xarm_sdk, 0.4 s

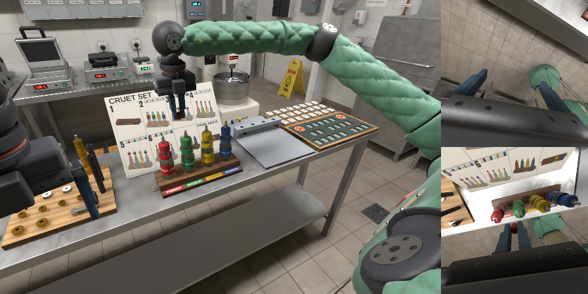R 714 280 1111, 0 0 -100, -21 -98 0, 14. L 440 647 1144, 0 0 -100, 0 -100 0, 110. Base. Camera 142 589 1402, 65 -54 -54, -64 -77 0
right.set_servo_cartesian([713.5, 280.1, 1110.6, 179.8, 0.2, -12.3])
right.set_gripper_position(107)
left.set_servo_cartesian([439.9, 647.0, 1143.7, 179.9, 0.2, 0.0])
left.set_gripper_position(850)
base.move(0.0, 0.0, 0.0)

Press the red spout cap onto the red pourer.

right.set_servo_cartesian([725.0, 337.6, 1083.2, 180.2, -0.2, -12.3])
right.set_gripper_position(0)
left.set_servo_cartesian([439.8, 647.5, 1143.2, 179.9, 0.1, 0.0])
base.move(0.0, 0.2, 0.0)
